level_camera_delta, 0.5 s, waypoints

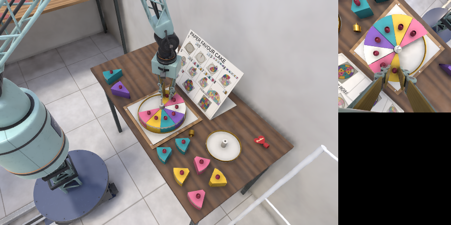R -11 884 779, 0 100 0, -94 0 35, 29. Base. Camera 971, 0 80 60, 100 0 0

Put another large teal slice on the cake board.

R482474511500486500500 B500500500
